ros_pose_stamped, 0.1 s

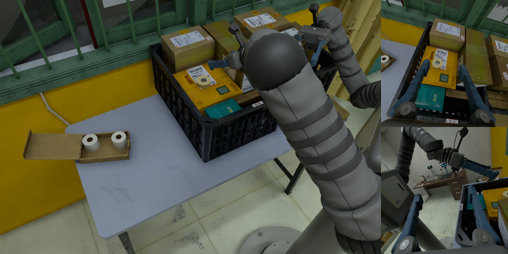R 383 -250 405, 12 99 -7, 97 -13 -22, 124. L 585 -143 367, 68 -36 -64, -42 -90 6, 80. Camera 209 605 1020, 36 -52 -78, -82 -57 0
right_pose: {position: {x: 0.3833, y: -0.2500, z: 0.4053}, orientation: {x: -0.597, y: -0.422, z: -0.457, w: 0.506}}
right_gripper: {position: 0.1240}
left_pose: {position: {x: 0.5853, y: -0.1430, z: 0.3675}, orientation: {x: 0.885, y: -0.185, z: 0.411, w: 0.117}}
left_gripper: {position: 0.0800}

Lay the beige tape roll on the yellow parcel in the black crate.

right_pose: {position: {x: 0.3834, y: -0.2501, z: 0.4053}, orientation: {x: -0.597, y: -0.422, z: -0.457, w: 0.506}}
left_pose: {position: {x: 0.5833, y: -0.1420, z: 0.3695}, orientation: {x: 0.887, y: -0.186, z: 0.408, w: 0.114}}
left_gripper: {position: 0.1200}
